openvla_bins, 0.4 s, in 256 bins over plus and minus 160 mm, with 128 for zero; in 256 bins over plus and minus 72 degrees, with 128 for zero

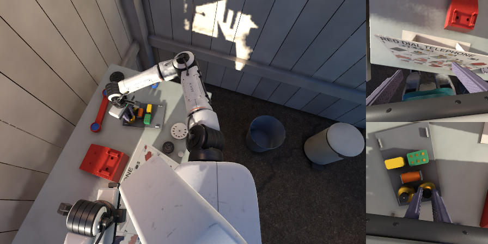R -270 -28 1098, 0 35 94, -44 84 -32, 23. L -192 287 685, 1 36 93, 3 -93 36, 128. Base. Camera 1058, -1 -36 -93

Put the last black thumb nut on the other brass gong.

128 128 128 128 155 199 0 128 128 128 128 128 128 255 128 128 128
